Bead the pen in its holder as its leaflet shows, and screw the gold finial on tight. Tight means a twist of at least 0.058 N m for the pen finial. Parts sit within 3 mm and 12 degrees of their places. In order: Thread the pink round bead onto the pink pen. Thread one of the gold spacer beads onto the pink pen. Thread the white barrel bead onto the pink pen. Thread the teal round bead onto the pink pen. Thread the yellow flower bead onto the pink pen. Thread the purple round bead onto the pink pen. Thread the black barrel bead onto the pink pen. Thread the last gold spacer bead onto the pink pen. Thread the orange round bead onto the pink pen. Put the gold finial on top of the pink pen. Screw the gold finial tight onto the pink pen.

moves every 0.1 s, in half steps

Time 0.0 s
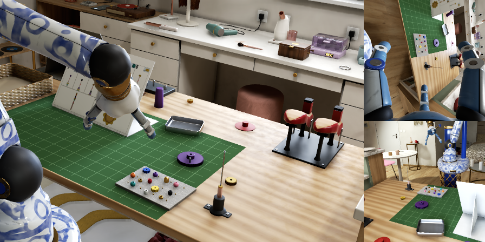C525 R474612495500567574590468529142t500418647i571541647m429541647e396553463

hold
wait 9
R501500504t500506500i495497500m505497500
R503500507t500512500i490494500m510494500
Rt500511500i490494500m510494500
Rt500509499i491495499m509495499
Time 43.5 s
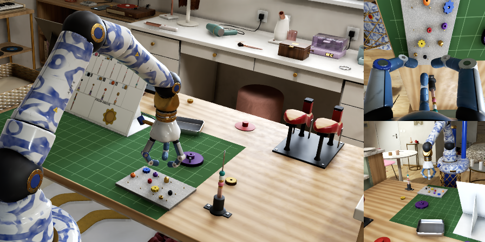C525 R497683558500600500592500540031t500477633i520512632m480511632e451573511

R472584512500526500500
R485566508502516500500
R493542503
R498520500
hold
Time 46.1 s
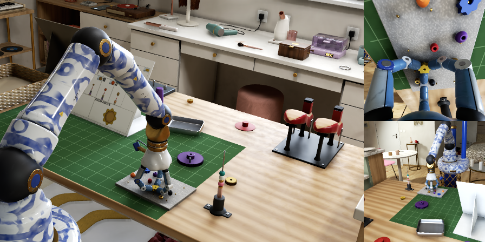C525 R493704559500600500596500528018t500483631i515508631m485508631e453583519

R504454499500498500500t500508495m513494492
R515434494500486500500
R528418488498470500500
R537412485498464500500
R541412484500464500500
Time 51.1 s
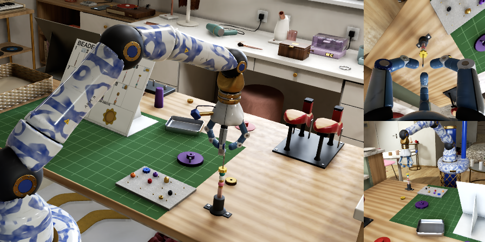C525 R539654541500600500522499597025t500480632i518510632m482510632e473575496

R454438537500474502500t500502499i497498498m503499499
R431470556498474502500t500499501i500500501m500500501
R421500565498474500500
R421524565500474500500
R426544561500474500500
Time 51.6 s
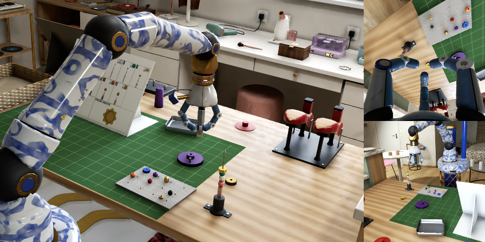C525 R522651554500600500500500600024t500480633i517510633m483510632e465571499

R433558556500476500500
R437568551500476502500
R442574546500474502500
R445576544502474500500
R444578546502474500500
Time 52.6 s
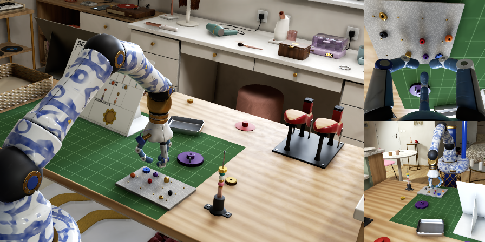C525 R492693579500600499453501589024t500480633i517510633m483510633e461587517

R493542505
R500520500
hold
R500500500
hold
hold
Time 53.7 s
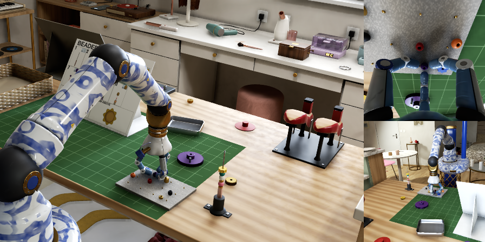C525 R493704580500600500453500588022t500481633i516509633m483510633e463593521

R500512500t500505500m504497500
Rt500504500i495497500m504497500
R500502500t500504500i495497500m505498500
Rt500500499i499499499m501500499
Rt500501498i496498497m504498497
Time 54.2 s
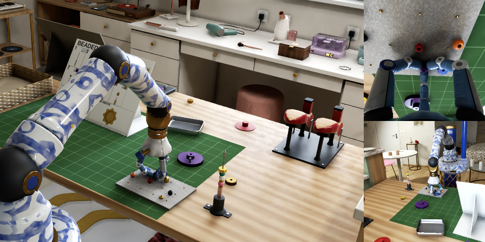C525 R493705580500600500453500588013t500485633i512507633m487507633e463594521

Rt500504497i494497495m506497495
Rt500505497i493496495m507496495
hold
R500494500
R500484498
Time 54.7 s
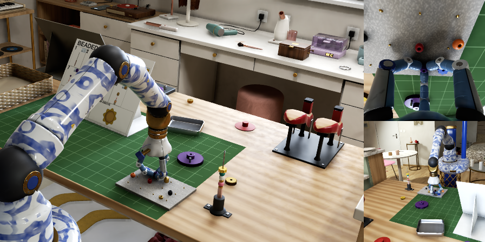C525 R493704580500600500453500588012t500486632i512506632m488507632e463594521

R503466496
R507448493500502500500
R521430485500512500500
R533418473500524500500
R542416464498530500500e493456469
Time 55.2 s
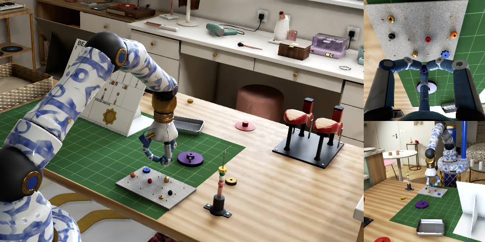C525 R498687575500600501464500593012t500486632i512506632m488507632e462585515

R549418461498530500500e497460469
R551418459500530502500e503466468
R553420458500530502500e505470466
R553420458500530500500
R553422456498532500500
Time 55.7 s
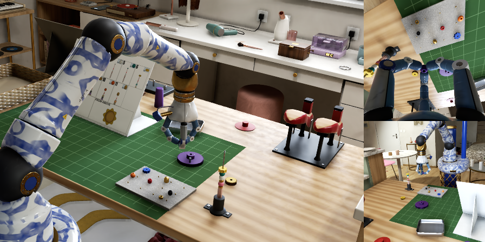C525 R512665564500600501492499600012t500486632i512506632m488507632e462575506

R558430452498530500500
R563438449500530500500
R569450444500530500500
R574464439498530502500
R574484439498530502500
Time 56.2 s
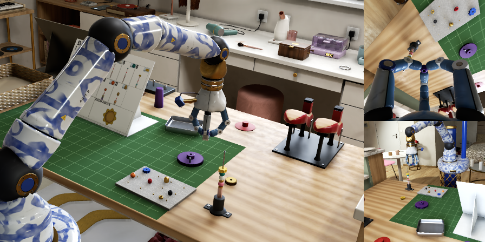C525 R528652550500600500518500598012t500486632i512506632m488507632e467573499

R571498444500528500500
R553502456500518498500
R535504471
R516502486
hold
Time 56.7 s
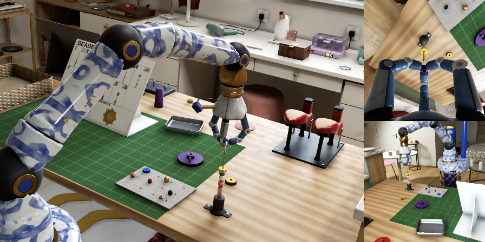C525 R540652540500600500531500595012t500486632i512506632m488507632e473575496

Rm505496496
R500500500
hold
hold
hold
R498510500
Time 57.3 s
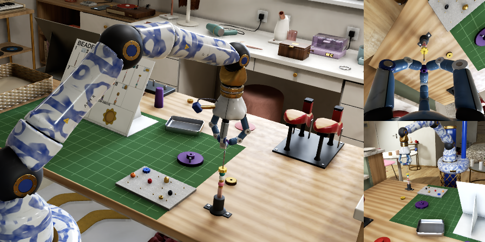C525 R540652540500600500531500595012t500486632i511506632m488506632e473575496

R496520499
R498520500
R500516500
R500514500
R500516500
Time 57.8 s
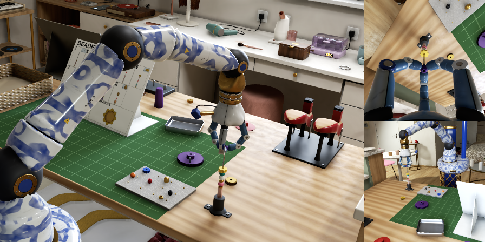C525 R540657540500600500531500595012t500486632i511506632m488506632e473576497

R498522500
R500528500
R500538500
R500544500
R500540500
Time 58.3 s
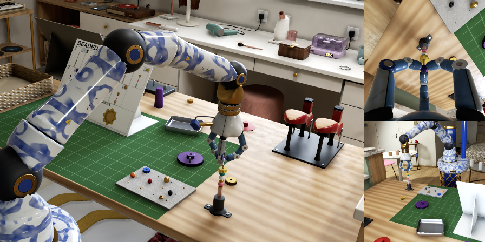C525 R540666540500600500531500595012t500486632i511506632m488506632e475578498

R500532500
R500518500
hold
hold
hold
R498500500t500502498i497498498m503498498
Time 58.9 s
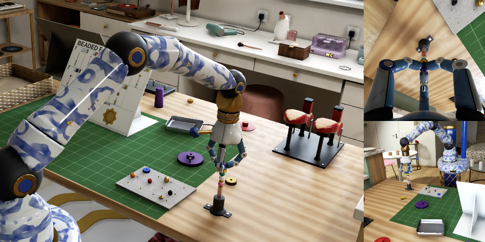C525 R540670540500600500531500595012t500486632i511506632m488506632e476579499

R498502500t500499500i499500500m501500500
Ri501500500m499500500
Rt500499500i501501500m499501500
Rt500498500i502501500m498501500
R500496500t500498500
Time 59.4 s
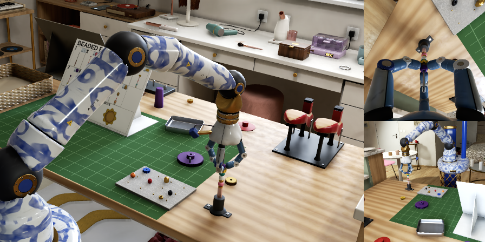C525 R539671540500600500531500595016t500483632i513507632m485507632e476579499

R500486500t500498500i502501500m498501500
R500472500i502502500m499501500
R500448500500494500500m499501500
R500428500500488500500i502501500m499501500
R487418504500480500500
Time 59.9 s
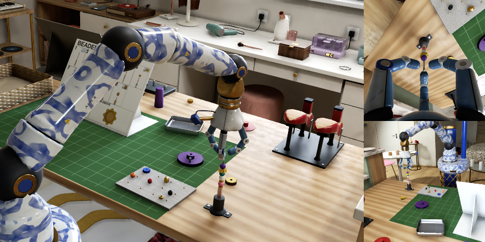C525 R539658540501600500525500597021t500481632i516509632m484509632e474576497

R470418513500476500500
R441444525500474502500
R420478534500472502500
R413512537498472500500
R418536536498474500500
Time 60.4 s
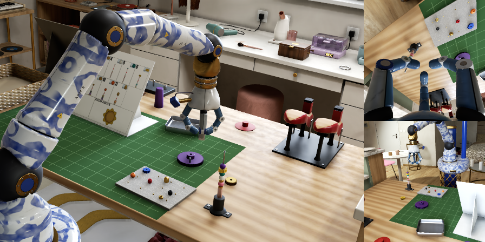C525 R521651548501600500500500600022t500481632i517509632m483509632e464568495

R433562530500474502500
R446580522500472502500
R459592514500472500500
R470594513502474500500
R474596510500474500500
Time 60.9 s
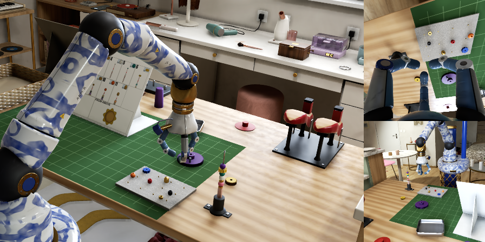C525 R509674553500600500475500597022t500481632i517509632m483509632e462570499

R476598508500474500500
R481594507502474500500
R487586506502474500500
R493566503500484498500
R496544501
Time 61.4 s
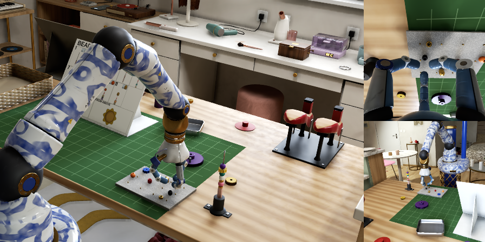C525 R505696555500600500456500590022t500481632i517509632m483509632e468579506

R498520500
hold
hold
hold
hold
R500510500
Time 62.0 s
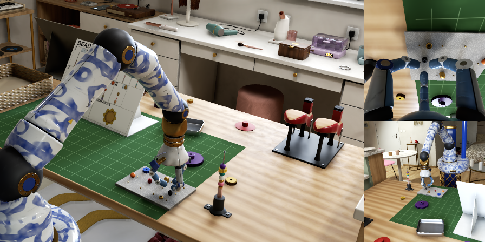C525 R505698555500600500456500590022t500481632i517509632m483509632e468580507

R498522498
R498530498
R500530500t500503500i498499500m502499500
R500522500t500505500i496498500m504498500
R500512500i496498500
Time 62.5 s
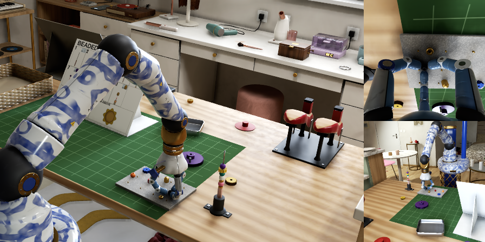C525 R505705555500600500456500590016t500485632i514508632m486508632e470584509

Rt500504500i496498500m504498500
Rt500504500i496498500m504498500
Ri496498500m504498500
Rt500500499i498499498m502499498
R500502500t500503497i494497495m506497495
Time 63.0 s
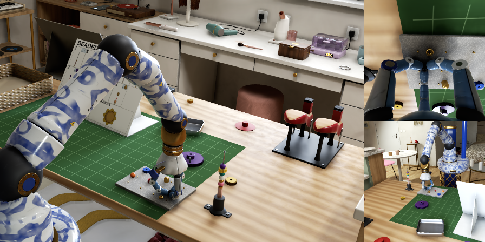C525 R505705554500600500456500590010t500487633i512507633m488507633e470584509

Rt500506495i490495492m510495492
Ri490495493m510495493
R500492500t500506496i491495494
R500484500m509495494
R502468498500502500500
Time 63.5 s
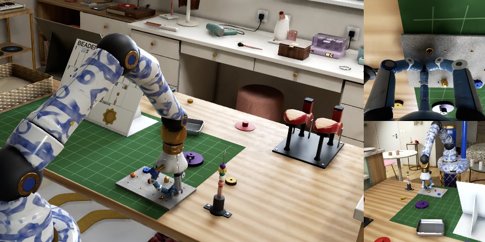C525 R505703554500600500457500590008t500488631i511506631m489506631e469583509

R504450499500506500500
R510428498500518500500
R517412495500528502500
R522404491500532502500
R526404488500532500500
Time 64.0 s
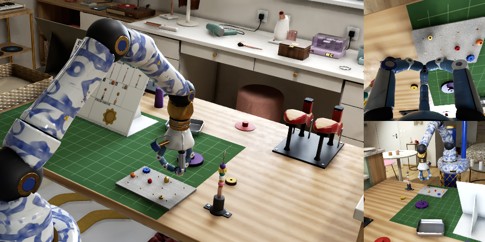C525 R509681553500600500477500597008t500488631i511506631m489506631e465574503

R528402488500532500500
R530404488500532502500
R539410486500532502500
R547416481500532500500
R563430473500532500500
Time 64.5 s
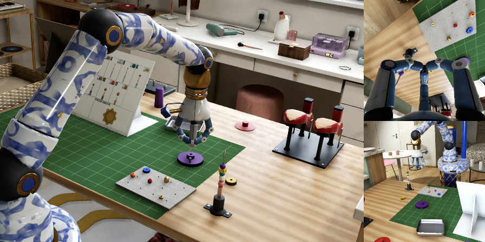C525 R519657548500600501507499600008t500488631i511506631m489506631e462568496

R576448467498532500500
R582474466498532502500
R580494468500530500500
R563504473500520500500
R541506482
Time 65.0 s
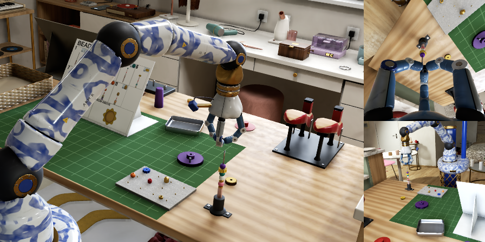C525 R538652540499600500531500595008t500488631i511506631m489506631e472574496

R519504493500502498500
hold
hold
hold
hold
R500512500
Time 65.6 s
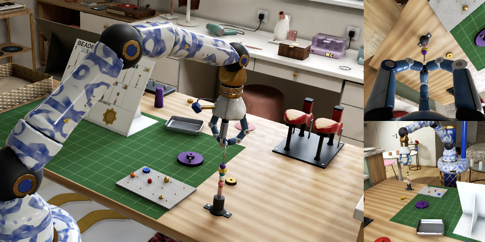C525 R540652540500600500531500595008t500488631i511506631m489506631e473575496

R500522498
R500522498
R500516500
R500514500
R500516500
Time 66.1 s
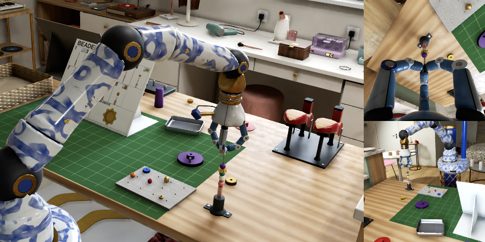C525 R540657540500600500531500595008t500488631i511506631m489506631e474576496

R500524500
R500534500
R500540500
R502538500
R500524500
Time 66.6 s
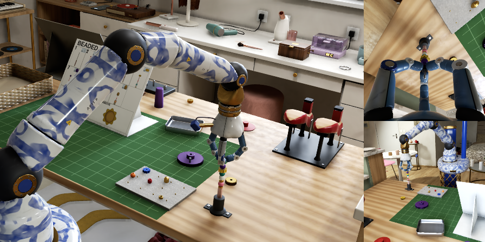C525 R540666540500600500531500595008t500488631i511506631m489506631e475578498

hold
hold
hold
Rt500504498i493497496m507496496
R500500498t500501499i497499499m502499499
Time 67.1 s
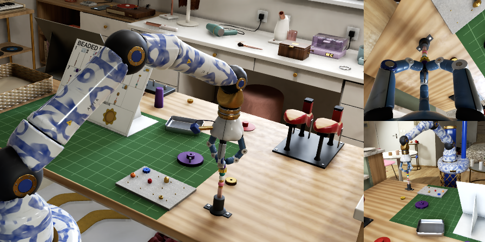C525 R540667540500600500531500595008t500488631i511506631m489506632e475578498

Rt500499500i501500500m499500500
R500500500t500499500i501501500m499501500
Rt500498499i501501499m499501499
R500498500t500498499i502501499m498501499
R500488500
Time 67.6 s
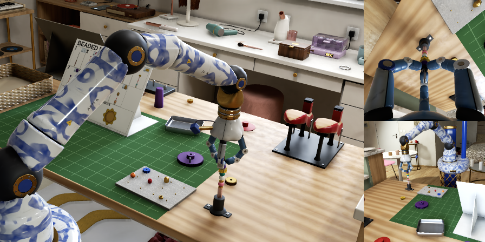C525 R540667540500600500531500595014t500485631i513507631m487507631e475578498

R500472500t500499500m499501500
R500448500500502500500t500498501i501501501m499501501
R496430501
R475426506500504500500t500498501m499501501
R448436510500506502500t500499501
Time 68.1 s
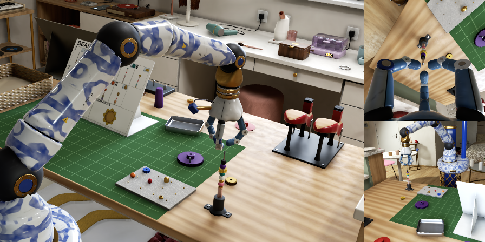C525 R536651540501600500533500594018t500483632i515508632m485508632e472574496

R423460516500506502500i501501501
R408490520500506500500e438458496
R410524520500506500500e443470501
R418548518500506502500
R431568514500506502500
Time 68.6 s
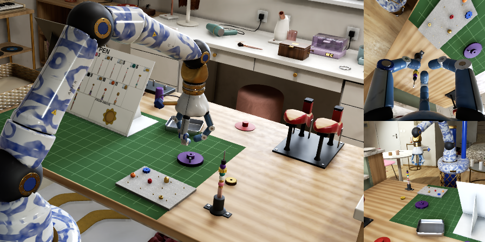C525 R514656545500600500539500592019t500482632i515509633m485508632e457564495

R444582511500506502500
R452590511500506502500
R460592510500506500500
R465594507500506500500
R467594507500506500500
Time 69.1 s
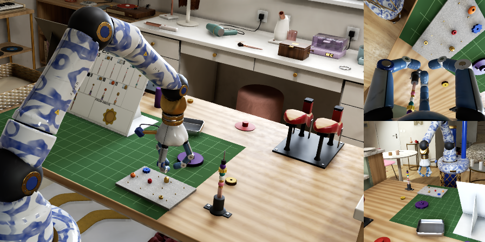C525 R503678548500600500543500590019t500482632i515509633m485508632e456568501

R473592506502506500500
R479584503502506500500
R488564500
R494542501
R498520500
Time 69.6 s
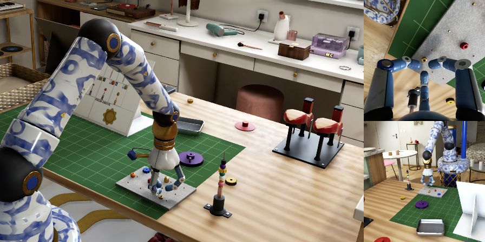C525 R498698549499600500547500588019t500482632i515509633m485509632e459576509

R500506500
hold
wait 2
R500508500
R498518500
R498524500
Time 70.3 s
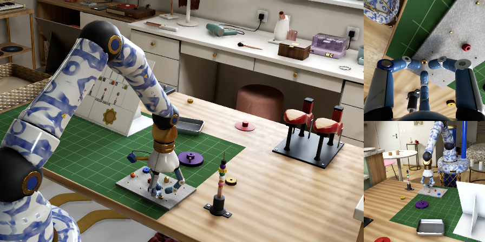C525 R498700549500600500547500588019t500482632i515509633m485509632e460577510

R500526498
R502522498
R500514500t500503500i498499500m502499500
R500508500t500505500i496497500m504498500
R500506500
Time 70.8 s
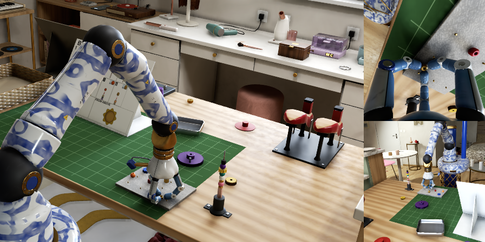C525 R498705549500600500547500588014t500485632i514508632m487508632e462580511

Rt500504500i496498500m504498500
Rt500499501i498499501m501499501
Rt500504497i492496495m508496495
Rt500511492i484491487m515491487
R500506498t500516488i479489480m521488480
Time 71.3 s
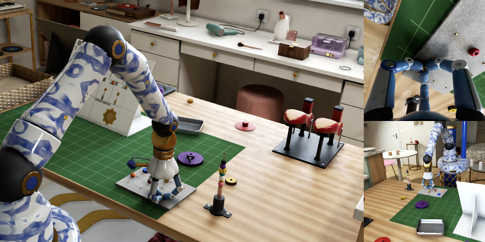C525 R498705549500600500547500588008t500488631i511506632m490506632e462580511

Ri481489482m519489482
Rt500514490i481490483
R500498500
R500490500t500513491
R500474500
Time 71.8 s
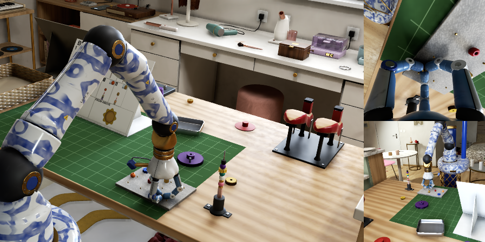C525 R498705549500600500547500588006t500489630i509505630m490506630e462580511

R502458498
R511434496500496500500
R521414495500494500500
R531404495498494500500
R537400494498492500500
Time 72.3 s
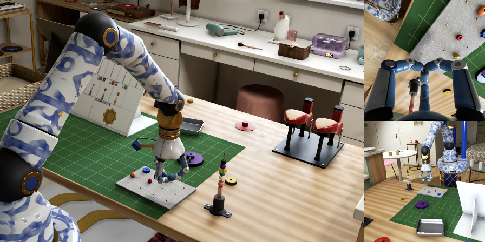C525 R502686548500600500544500590006t500489630i509505630m490506630e458571504

R539400494500492500500
R542402490500492500500
R550406490498492500500
R558414489498494500500
R571428487500494502500
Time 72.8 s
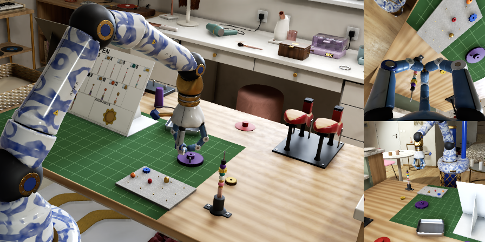C525 R513662545501600500537500593006t500489630i509505630m490506630e459566495

R584444483500492502500t500513490i482489484m518487484
R594470480500492500500
R592492482500494500500
R573504485500496500500
R548506491
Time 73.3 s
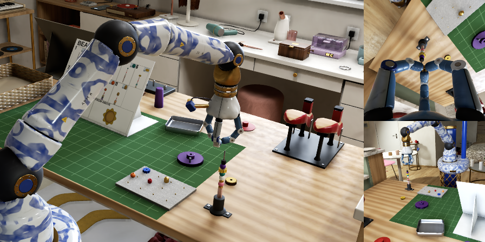C525 R537652540499600500532500595006t500489630i509505630m490506630e472574496

R521502495500498498500
R506500499
hold
hold
R500500500
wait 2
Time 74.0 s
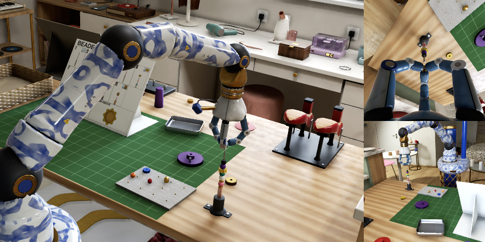C525 R540653540500600500531500595006t500489630i509505630m490506630e473575496

R500512500
R498524500
R498522500
R498516500
R500514500
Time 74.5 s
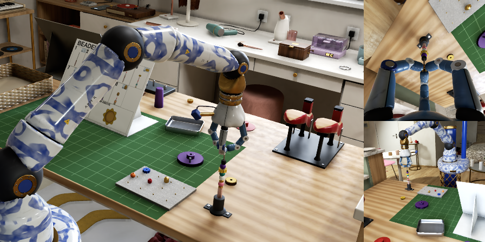C525 R540657540500600500531500595006t500489630i509505630m490506630e474576496

R500514500
R500514500
R500514500
R500516500
R498520500
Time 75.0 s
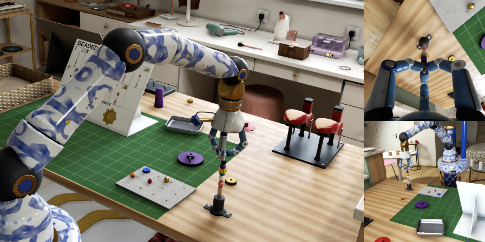C525 R540662540500600500531500595006t500489630i509505630m490506630e474577497

R498518500
R500514500
R500508500
hold
hold
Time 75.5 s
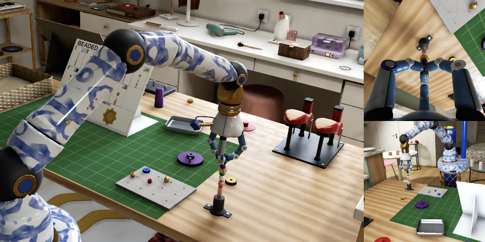C525 R540665540500600500531500595006t500489630i509505630m490506630e475578497

R500500500t500511493i486491489m514490489
Rt500504498i495497497m506496497
R500502500t500499500i499500500m501500500
Rt500499499i500501499m500501499
Rt500499499i501501499m499501499
Rt500498499i501501499m499501499
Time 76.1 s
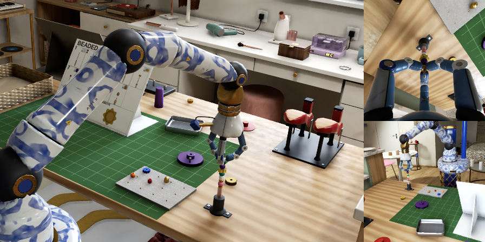C525 R540665540500600500531500595010t500487631i511506631m488507631e475578497

R500500500t500495500i505503500m496502500
R500498500t500493501i506504501m494503501
R500486500t500496502
R500468500i503501501m498501501
R498444502500496500500i501500501
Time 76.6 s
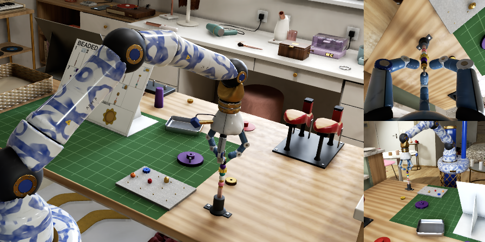C525 R540662540500600500531500595024t500480632i517510632m483510632e474577497

R491426507500490500500
R460434520500480500500
R431456538500472500500t500499500
R413484549498470500500
R409506551498470500500
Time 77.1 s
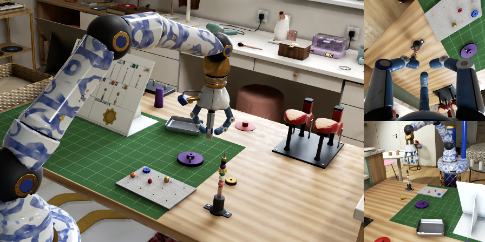C525 R527649547500600500512500599024t500480632i518510632m483510632e466570496

R411526549500470502500
R414542547500468502500
R420554544500468500500
R423560543500468500500
R425564541500468500500
